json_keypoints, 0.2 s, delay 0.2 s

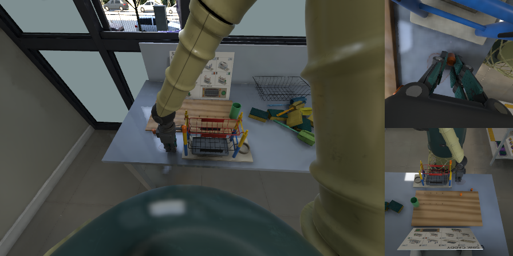R 448 173 26, -1 0 -100, -99 -11 1, 18. Camera 127 13 576, 64 11 -76, 16 -99 0
{"arm": {"points": [449.0, 172.9, 145.7, 467.0, 175.4, 25.6, 429.5, 171.3, 25.8]}}

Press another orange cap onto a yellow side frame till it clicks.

{"arm": {"points": [449.1, 173.0, 164.5, 458.3, 174.6, 44.5, 438.4, 172.4, 44.6]}}
